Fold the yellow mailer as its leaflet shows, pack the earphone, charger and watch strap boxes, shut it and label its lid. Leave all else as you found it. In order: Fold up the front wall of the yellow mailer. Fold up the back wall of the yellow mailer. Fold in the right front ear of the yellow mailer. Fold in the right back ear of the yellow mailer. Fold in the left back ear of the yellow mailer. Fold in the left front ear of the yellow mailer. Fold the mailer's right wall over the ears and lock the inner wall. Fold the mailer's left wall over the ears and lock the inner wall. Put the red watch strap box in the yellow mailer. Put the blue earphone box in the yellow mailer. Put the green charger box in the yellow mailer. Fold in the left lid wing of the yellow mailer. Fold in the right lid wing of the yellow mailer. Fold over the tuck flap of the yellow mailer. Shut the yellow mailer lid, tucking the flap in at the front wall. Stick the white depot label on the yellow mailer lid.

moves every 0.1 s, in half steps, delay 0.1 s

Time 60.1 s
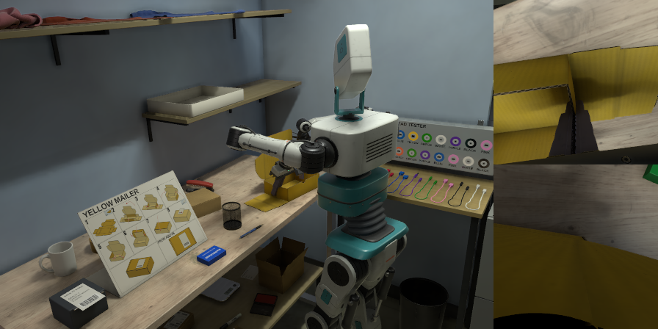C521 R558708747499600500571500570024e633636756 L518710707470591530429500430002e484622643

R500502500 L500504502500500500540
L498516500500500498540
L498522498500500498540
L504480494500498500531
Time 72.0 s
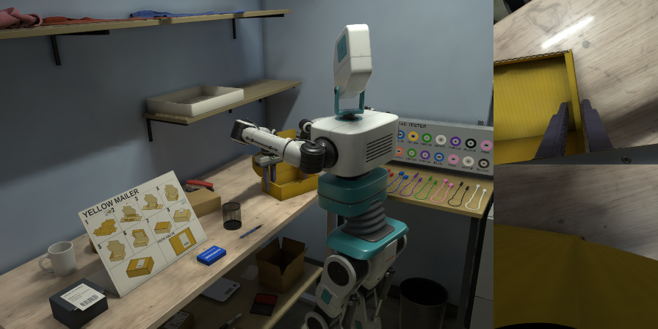C521 R561709745499600500584500555009e635637756 L514708714500600500417500445024e488617648

hold
hold
L498504500
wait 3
R484500482500496500500 L490500476500496500500
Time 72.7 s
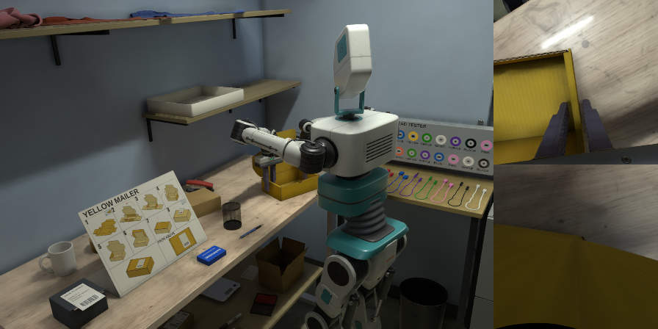C521 R561709745499600500584500555009e635637756 L514708714500600500417500445024e488617648

R467500465500492500500 L477500452500494500500
R461500457500492500500 L471500444500492500500e469484452
R461500459500492500500 L473500446500490500500e473484454
R463500461500492500500 L475500448500492500500e473490452
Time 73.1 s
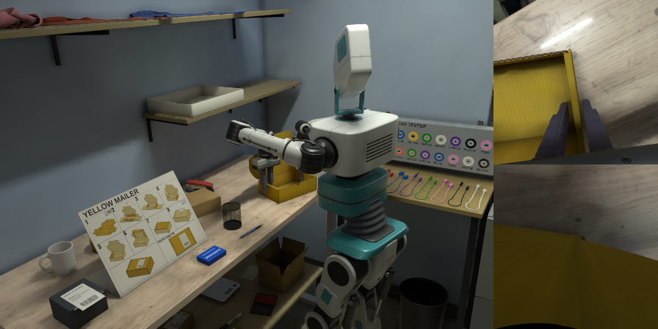C521 R554709737500600500581500559009e626638755 L509708704500600500419500441024e482614638

R463500461500490500500 L473502446500492500500e475490450
R463500461500490500500 L471500446498492500500
R463500459500492500500 L473500448498492500500
R461500461500492500500 L473500448500492500500
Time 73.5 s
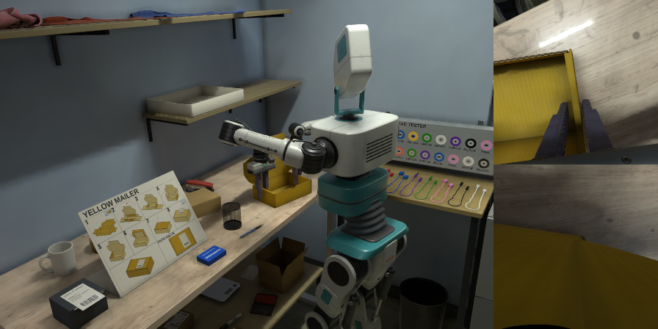C521 R546709729500600500577500564009e616638753 L503708693500600500423500436024e477612627

R461500461500490500500 L473500446500492500500
R463500459500490500500 L473500446498492498500
R463500459500492500500 L473500446498490500500
R463500461500492502500 L473500446498490500500
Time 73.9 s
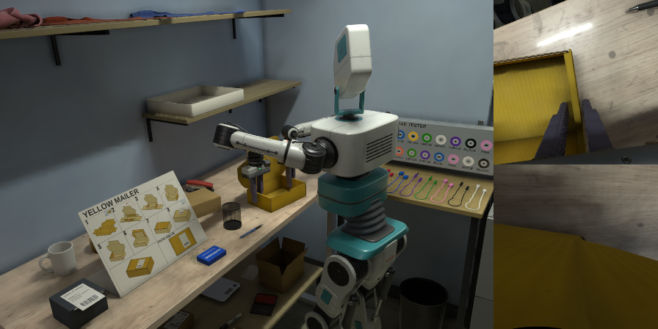C521 R539709721500600500573500569009e607639750 L498708683500600500427500432024e474612617

R465500463500492502500 L475500450500492500500
R478500476 L486500470
R494500492500498500500
hold
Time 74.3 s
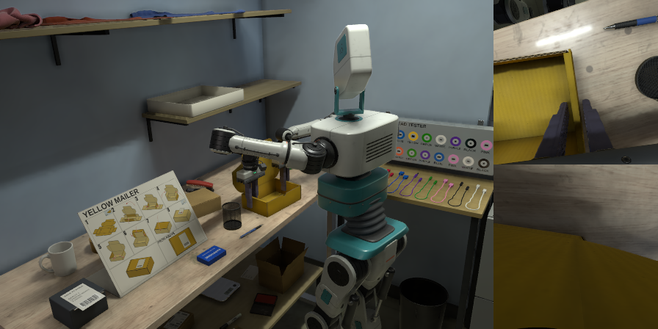C521 R532709713500600500569500572009e599639746 L493708673500600501431501428024e472612606

hold
hold
hold
hold
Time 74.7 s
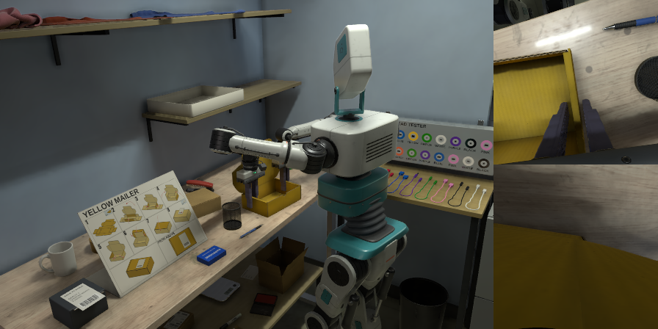C521 R532709713500600500569500573009e599639747 L493708673500600500431500428024e472612606

R500498500
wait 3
R500500500500500500540 L500450504498504500536e506472496
R500500500500500500540 L500400502e510452482
R500500500500500500540 L500396484504474500500e509456452
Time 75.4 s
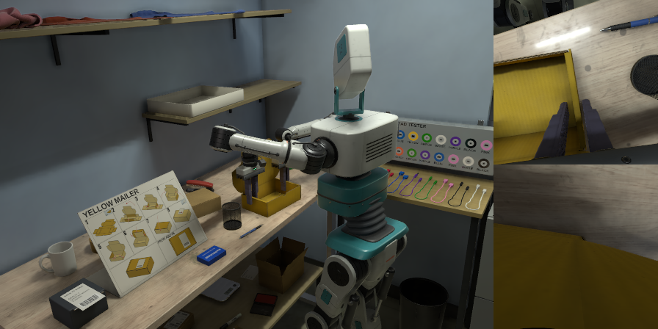C521 R532709713500600500569500573009e599639746 L493701673500600500430500429024e472610606

R500502500500500500540 L497420464510442502500e507472424
R498512498500500500540 L487450456514430504500e507488416
R498510498500500500540 L475474456514428504500e507502420
R494450496500498502540 L463486459514430506500e507514426
